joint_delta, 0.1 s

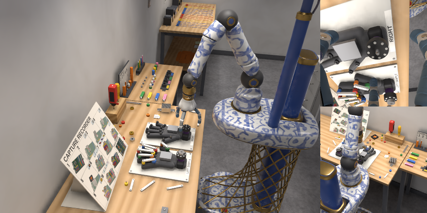R joints -5 24 17 133 -18 24 -98, 369 118 112, 1 0 -100, -71 70 -1, 129, tips 0 -71 147, 64 37 147, -64 37 147. Torso joints 590. Base. Camera 295 1400 1013, 14 -83 -54, -98 -18 3

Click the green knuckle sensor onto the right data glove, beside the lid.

R530513498485495503471484t500506500i490495500m509495500
